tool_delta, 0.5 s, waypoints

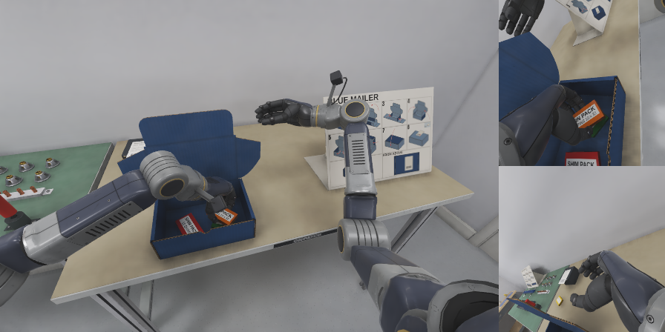R 39 262 552, -95 21 -25, -25 1 97, 45, tips 15 17 125, 21 77 125, 4 77 125, -12 77 122, -27 80 109. L -75 455 366, 0 100 0, -58 -1 -81, 37, tips 15 -20 124, 21 -72 126, 5 -71 125, -12 -71 121, -28 -69 109. Base. Camera 1362, 0 63 78, 100 0 0

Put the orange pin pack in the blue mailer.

R500499500500500500501t500500500i500500500m500499500l500500500 L500500520501500500484t499485497i500506499m500507498r500504499l500500500 B500500500
